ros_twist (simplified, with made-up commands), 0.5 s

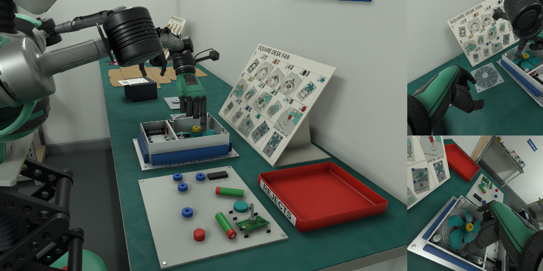R 541 -25 84, 0 1 -100, 3 -100 -1, 72, tips 15 -12 123, 15 106 123, 6 43 75, -10 40 66, -21 39 60. L 465 244 169, -3 -29 -96, -99 10 0, 29, tips 15 -16 125, 15 -77 125, 6 -44 74, -10 -40 66, -21 -39 60. Base. Camera 288 -856 433, 29 86 -42, 95 -31 2

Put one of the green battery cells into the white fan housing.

right_twist: {linear: {x: 0.000, y: -0.044, z: 0.012}, angular: {x: 0.00, y: 0.00, z: -0.08}}
right_gripper: {position: 0.045}
right_thumb: {thumb_x: 0.000, thumb_y: 0.040, thumb_z: 0.002}
right_index: {index_x: 0.001, index_y: -0.036, index_z: 0.004}
right_middle: {middle_x: 0.000, middle_y: 0.000, middle_z: 0.000}
right_ring: {ring_x: 0.000, ring_y: 0.000, ring_z: 0.000}
right_little: {little_x: 0.000, little_y: 0.000, little_z: 0.000}
left_twist: {linear: {x: 0.000, y: 0.000, z: 0.000}, angular: {x: 0.00, y: 0.00, z: 0.00}}
left_gripper: {position: 0.030}
left_thumb: {thumb_x: 0.000, thumb_y: 0.000, thumb_z: 0.000}
left_index: {index_x: 0.000, index_y: 0.000, index_z: 0.000}
left_middle: {middle_x: 0.000, middle_y: 0.000, middle_z: 0.000}
left_ring: {ring_x: 0.000, ring_y: 0.000, ring_z: 0.000}
left_little: {little_x: 0.000, little_y: 0.000, little_z: 0.000}
cmd_vel: {linear: {x: 0.000, y: 0.000}, angular: {z: 0.000}}
